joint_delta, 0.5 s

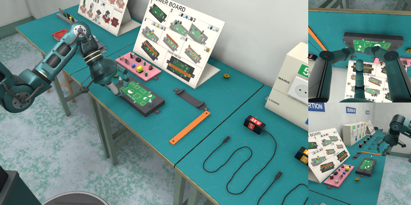R joints 37 7 106 -45 -111 -62, 322 -309 132, 22 -39 -90, 95 31 9, 26, tips 0 -21 153, 18 11 152, -18 11 152. Torso joints 822. Base. Camera -366 -477 754, 70 5 -71, 5 -100 -2

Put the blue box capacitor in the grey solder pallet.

R499501499499499501501t500500500i500500500m500500500 B625500501
